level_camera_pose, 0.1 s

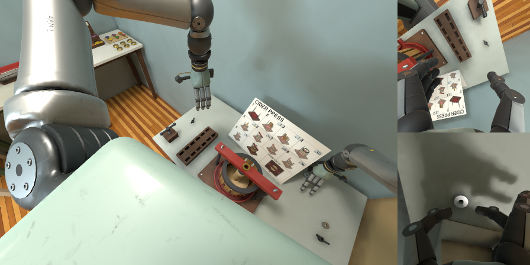R 625 775 198, 0 100 0, -50 0 -87, 40, tips 0 -30 129, 23 100 131, 0 28 131, -23 102 129. L 5 429 458, 1 100 0, -22 0 97, 95, tips 0 57 145, 23 -56 147, 0 -56 147, -23 -56 147. Base. Camera 802, 0 85 53, 100 0 0
R656694300500600500450500413040t500500500i500500500m500500500r500500500 L501607365501600500478500597095t500500500i500500500m500500500r500500500 B500500500

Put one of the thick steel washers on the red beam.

R658698300500600500450500413040t500500501i500503497 L501607365501600500478500597096
